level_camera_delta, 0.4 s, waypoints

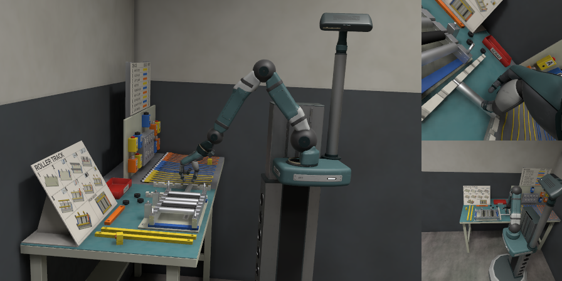R -79 559 1921, 0 100 5, -100 0 10, 13, tips 15 27 124, 15 66 125, 7 43 74. Base. Camera 628, 1 19 98, 100 -4 0

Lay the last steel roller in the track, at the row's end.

R499545499500500500499t500500500i500500500m500500500 B500500500
